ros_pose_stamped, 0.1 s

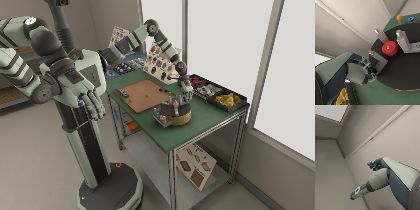R 525 -249 458, 0 0 -100, 100 0 0, 81, tips 13 -10 103, 18 89 104, 3 89 105, -11 90 102. L 459 429 107, -1 0 -100, -85 53 0, 16, tips 16 -22 105, 20 -52 106, 5 -50 105, -9 -34 49. Base. Camera 979 -505 762, -53 65 -54, 80 59 -7
right_pose: {position: {x: 0.5253, y: -0.2489, z: 0.4578}, orientation: {x: -0.707, y: -0.707, z: 0.001, w: 0.000}}
right_gripper: {position: 0.0806}
right_thumb: {thumb_x: 0.0125, thumb_y: -0.0103, thumb_z: 0.1033}
right_index: {index_x: 0.0177, index_y: 0.0890, index_z: 0.1043}
right_middle: {middle_x: 0.0033, middle_y: 0.0895, middle_z: 0.1053}
right_ring: {ring_x: -0.0105, ring_y: 0.0899, ring_z: 0.1022}
left_pose: {position: {x: 0.4586, y: 0.4287, z: 0.1072}, orientation: {x: 0.486, y: -0.874, z: 0.000, w: 0.003}}
left_gripper: {position: 0.0161}
left_thumb: {thumb_x: 0.0161, thumb_y: -0.0224, thumb_z: 0.1045}
left_index: {index_x: 0.0199, index_y: -0.0524, index_z: 0.1057}
left_middle: {middle_x: 0.0050, middle_y: -0.0497, middle_z: 0.1049}
left_ring: {ring_x: -0.0085, ring_y: -0.0342, ring_z: 0.0492}
base: {forward: 0.0000, left: 0.0000, turn_left: 0.000}

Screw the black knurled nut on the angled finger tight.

right_pose: {position: {x: 0.5250, y: -0.2488, z: 0.4580}, orientation: {x: -0.707, y: -0.707, z: 0.001, w: 0.000}}
left_pose: {position: {x: 0.4583, y: 0.4289, z: 0.1072}, orientation: {x: 0.439, y: -0.898, z: 0.001, w: 0.003}}
left_gripper: {position: 0.0005}
left_thumb: {thumb_x: 0.0130, thumb_y: -0.0469, thumb_z: 0.0955}
left_index: {index_x: 0.0175, index_y: -0.0369, index_z: 0.0996}
left_middle: {middle_x: 0.0046, middle_y: -0.0407, middle_z: 0.0999}
left_ring: {ring_x: -0.0085, ring_y: -0.0348, ring_z: 0.0479}
base: {forward: 0.0000, left: 0.0001, turn_left: 0.000}
